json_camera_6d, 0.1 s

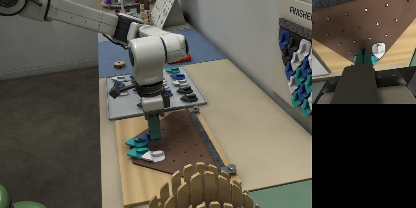R -3 77 842, 9 87 48, 17 46 -87, 6. Base. Camera 1334, -10 -87 -48
{"arm": {"position": [-0.003, 0.077, 0.842], "rotation": [0.981, -0.163, 0.102, 0.168, 0.463, -0.870], "gripper": 0.006}, "base": [0.000, 0.000, 0.000]}

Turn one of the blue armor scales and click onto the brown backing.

{"arm": {"position": [-0.002, 0.092, 0.849], "rotation": [0.981, -0.163, 0.102, 0.167, 0.463, -0.871], "gripper": 0.000}, "base": [0.000, 0.000, 0.000]}
